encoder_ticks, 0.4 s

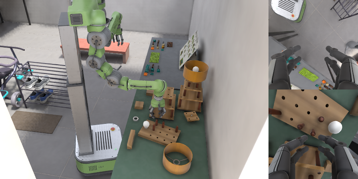R joints 23 -14 44 66 140 118 -57, 433 -345 106, 0 0 -100, -100 10 0, 28, tips 18 -22 147, 18 22 147, -18 21 147, -18 -22 147. L joints 62 -17 67 67 110 159 -20, 266 540 265, 0 0 -100, -37 93 0, 69, tips 18 43 147, 18 -43 147, -18 -43 146, -18 43 147. Torso joints 787. Base. Camera 48 -1525 1228, 15 79 -59, 98 -18 1
2308,1890,2547,2799,3642,3395,1397,28,18,-22,147,18,22,147,-18,21,147,-18,-22,147,2749,1849,2813,2811,3297,3863,1821,69,18,43,147,18,-43,147,-18,-43,146,-18,43,147,787,0,0,2048

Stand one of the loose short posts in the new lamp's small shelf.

2308,1914,2499,2780,3677,3331,1431,28,18,-22,147,18,22,147,-18,22,147,-18,-22,147,2748,1849,2813,2811,3297,3863,1821,70,18,43,147,18,-43,146,-18,-43,146,-18,42,146,787,0,0,2048
